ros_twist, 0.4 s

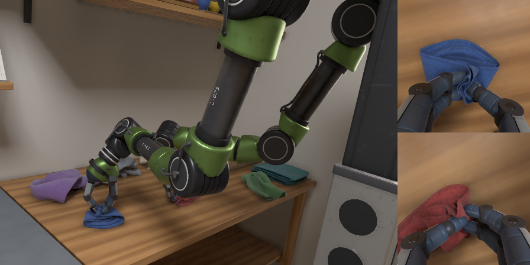R 512 -100 20, 7 0 -100, 34 94 2, 0, tips 0 -4 140, 12 8 144, -12 4 144. L 545 182 40, 0 0 -100, 34 94 0, 0, tips 0 7 146, 12 -5 147, -12 -5 147. Base. Camera -266 745 533, 63 -74 -23, -74 -66 13

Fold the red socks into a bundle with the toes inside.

right_twist: {linear: {x: 0.002, y: -0.030, z: 0.065}, angular: {x: 0.10, y: -0.18, z: 0.33}}
right_gripper: {position: 0.000}
right_thumb: {thumb_x: 0.000, thumb_y: 0.000, thumb_z: 0.000}
right_index: {index_x: 0.000, index_y: 0.000, index_z: 0.000}
right_middle: {middle_x: 0.000, middle_y: 0.000, middle_z: 0.000}
left_twist: {linear: {x: 0.000, y: 0.000, z: 0.000}, angular: {x: 0.00, y: 0.00, z: 0.00}}
left_gripper: {position: 0.000}
left_thumb: {thumb_x: 0.000, thumb_y: 0.000, thumb_z: 0.000}
left_index: {index_x: 0.000, index_y: 0.000, index_z: 0.000}
left_middle: {middle_x: 0.000, middle_y: 0.000, middle_z: 0.000}
cmd_vel: {linear: {x: 0.000, y: 0.000}, angular: {z: 0.000}}
